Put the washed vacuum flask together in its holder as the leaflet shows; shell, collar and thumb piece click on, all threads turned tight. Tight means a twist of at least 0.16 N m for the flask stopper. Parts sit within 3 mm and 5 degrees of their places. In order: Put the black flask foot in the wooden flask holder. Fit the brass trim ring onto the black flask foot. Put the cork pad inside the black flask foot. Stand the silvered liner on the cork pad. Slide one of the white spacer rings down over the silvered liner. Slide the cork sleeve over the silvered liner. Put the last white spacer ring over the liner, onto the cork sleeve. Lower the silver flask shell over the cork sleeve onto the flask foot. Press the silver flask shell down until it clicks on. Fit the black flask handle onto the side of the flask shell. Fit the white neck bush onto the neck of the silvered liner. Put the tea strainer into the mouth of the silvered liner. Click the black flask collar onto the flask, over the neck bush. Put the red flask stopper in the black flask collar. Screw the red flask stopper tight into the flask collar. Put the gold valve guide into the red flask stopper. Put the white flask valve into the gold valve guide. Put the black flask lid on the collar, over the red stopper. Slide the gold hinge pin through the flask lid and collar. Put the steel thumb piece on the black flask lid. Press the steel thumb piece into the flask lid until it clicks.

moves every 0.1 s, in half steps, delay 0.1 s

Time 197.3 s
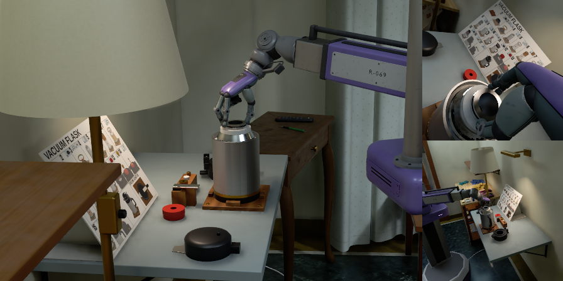C516 R511611688497600497406496467053t515514622i524583624m506581623r492529564l483531556e557565686

Rt500499500i500501500m500501500r500500501
Rr499500500
Rt500499500i500502500m500501500r500500499
Rt500499500m500501500r500500499
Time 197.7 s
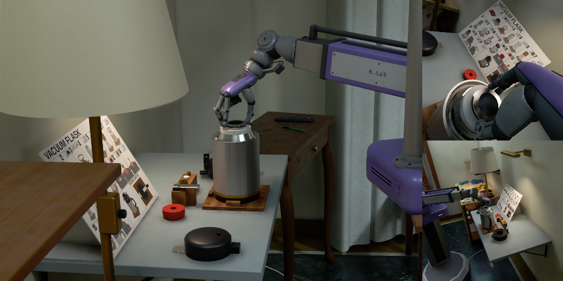C516 R511611688497600497406496467055t515513622i524583624m506582623r492528564l483531556e557565686

Rt500497500i500503500m500503500
Rt500495500i500504500m500505500r500500503l500500502
Ri500505499m500506500r500499505l500500505
Rt500497500i500505499r499501509l500500509
